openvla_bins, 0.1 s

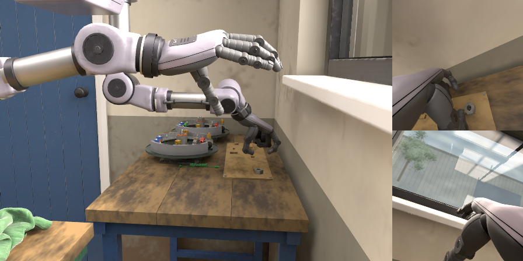R 76 -72 570, 72 62 31, 69 -62 -37, 96, tips 15 -12 123, 26 105 124, 5 106 125, -16 106 122, -40 102 103. L 201 76 1128, 0 98 19, -96 6 -29, 27, tips 16 -18 108, 23 -75 109, 5 -43 74, -11 -40 66, -27 -38 59. Base. Camera 346, 0 -98 -19

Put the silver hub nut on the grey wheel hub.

128 128 128 128 128 128 255 128 128 128 128 128 128 128 128 128 128 128 128 128 128 128 127 143 131 128 124 127 68 128 128 128 128 128 128 128 128 128 128 128 128 128 128 128 128 128 128
